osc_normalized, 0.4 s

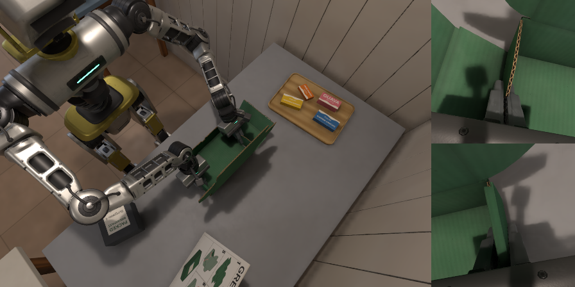R 462 7 28, 41 -5 -91, -12 -99 0, 15. L 472 249 28, 56 -7 -82, -12 -99 0, 2. Base. Camera 626 -119 926, -23 30 -92, 79 61 0

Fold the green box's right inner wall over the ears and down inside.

[0.000, 0.001, 0.001, -0.008, 0.004, 0.001, 0.90, 0.000, 0.000, 0.000, 0.000, 0.000, 0.000, 1.00, 0.000, 0.000, 0.000]
